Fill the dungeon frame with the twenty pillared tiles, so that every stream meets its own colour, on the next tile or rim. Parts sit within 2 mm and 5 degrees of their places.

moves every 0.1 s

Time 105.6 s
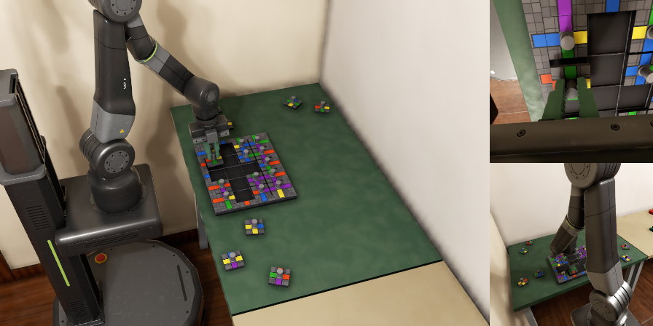C543 R477759531508600495595493530014e427622519

R500506501
R500509500
R500507500
R499504500
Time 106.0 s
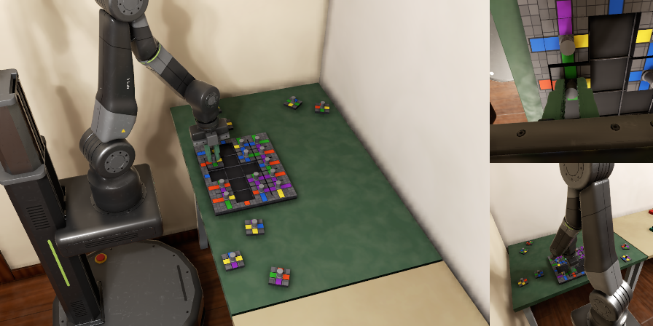C543 R477762531508600495595493530014e430623521

R498501500
R497500501
R498502500503500505500
R500504499505500509500
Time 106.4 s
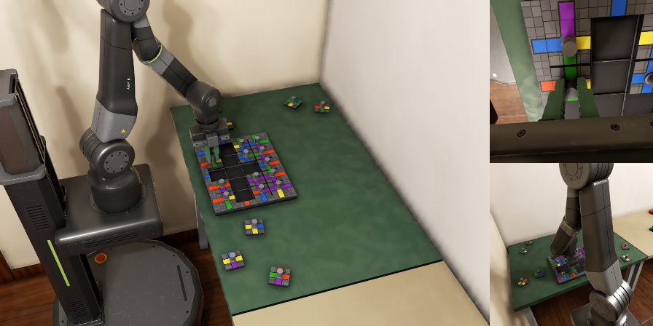C543 R477763531504600498595497530014e431623522

R500504499504500507500
R499502500
hold
hold
R499501501500500500520
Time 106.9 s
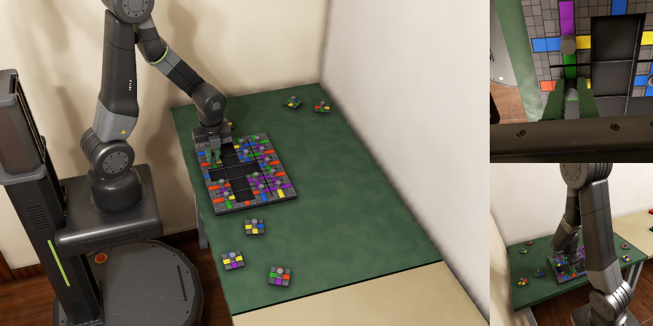C543 R477763531500600500595500530014e433624521

hold
hold
hold
hold
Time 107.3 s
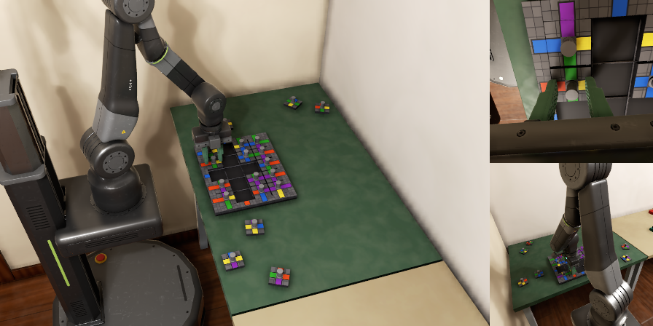C543 R477764532500600500595500530034e433624522

hold
R499494499
R499486499
R501480507
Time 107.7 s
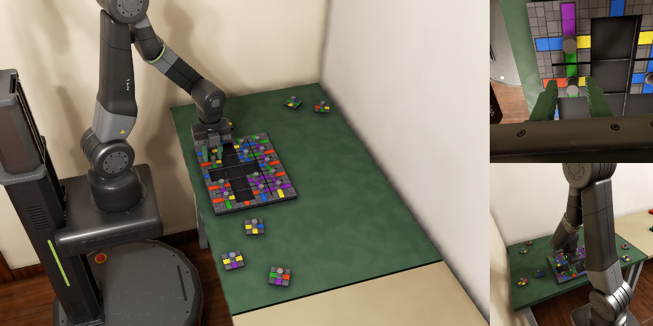C543 R477760532500600500595500530034e431623520

R503477520
R505481533
R506491542
R507498546
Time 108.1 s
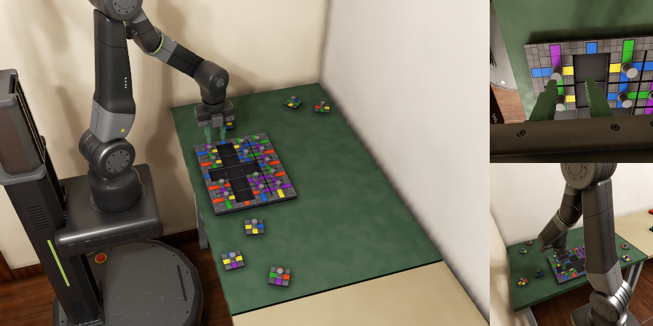C543 R479754547500600500595500530034e427622521

R507500547
R507499548
R507499547
R507501545
